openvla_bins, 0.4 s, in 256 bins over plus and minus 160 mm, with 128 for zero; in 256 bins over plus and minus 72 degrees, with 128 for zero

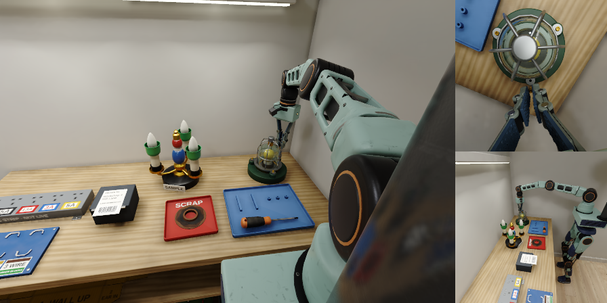R 240 -37 959, -2 86 51, -77 -34 55, 7. Base. Camera 580, 2 -86 -51

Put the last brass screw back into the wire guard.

127 136 131 128 128 128 0 128 128 128
